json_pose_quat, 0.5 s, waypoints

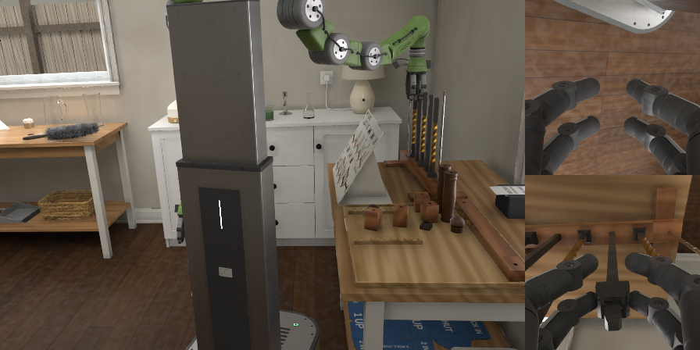R 571 -515 1088, 0 0 -100, 95 30 0, 21, tips 18 -19 147, 18 18 147, -18 20 147, -18 -20 147. L 75 287 607, -36 -2 -93, -88 -33 34, 20, tips 18 18 146, 18 -18 146, -18 -18 146, -18 18 146. Base. Camera -1359 -602 1402, 89 34 -31, 34 -94 -5
{"right": {"position": [0.571, -0.515, 1.088], "rotation": [0.000, 0.592, 0.806, 0.002], "gripper": 0.021, "thumb": [0.018, -0.019, 0.147], "index": [0.018, 0.018, 0.147], "middle": [-0.018, 0.020, 0.147], "ring": [-0.018, -0.020, 0.147]}, "left": {"position": [0.075, 0.287, 0.607], "rotation": [0.112, 0.803, -0.568, -0.143], "gripper": 0.020, "thumb": [0.018, 0.018, 0.146], "index": [0.018, -0.018, 0.146], "middle": [-0.018, -0.018, 0.146], "ring": [-0.018, 0.018, 0.146]}, "base": [0.000, 0.000, 0.000]}

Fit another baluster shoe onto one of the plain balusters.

{"right": {"position": [0.569, -0.514, 1.035], "rotation": [0.185, 0.576, 0.785, -0.135], "middle": [-0.018, -0.016, 0.128], "ring": [-0.018, 0.016, 0.128]}, "left": {"middle": [-0.018, -0.019, 0.147], "ring": [-0.018, 0.019, 0.147]}}
